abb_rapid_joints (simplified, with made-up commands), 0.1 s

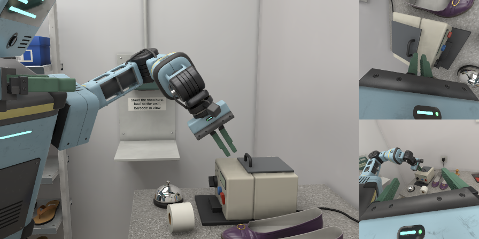R joints 89 24 -26 141 -112 68 30, 354 -4 378, 34 94 -7, 94 -34 2, 110. L joints -1 115 30 120 -102 75 -8, 487 437 173, 44 31 -84, -69 -48 -54, 9. Torso joints 430. Camera 849 -407 433, -51 84 -19, 85 52 0
T_ROB_R: MoveAbsJ [89.3,24.1,-26.1,140.9,-112.0,67.7,30.3], v10, fine, tool0;
T_ROB_R: g_MoveTo 110.0;
T_ROB_L: MoveAbsJ [-0.6,114.6,30.2,120.2,-101.8,75.2,-8.3], v10, fine, tool0;
T_ROB_L: g_MoveTo 8.7;
Set_torso [429.9];

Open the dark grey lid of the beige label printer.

T_ROB_L: MoveAbsJ [-2.0,115.0,29.9,118.7,-102.4,73.9,-8.7], v60, fine, tool0;
T_ROB_L: g_MoveTo 9.3;
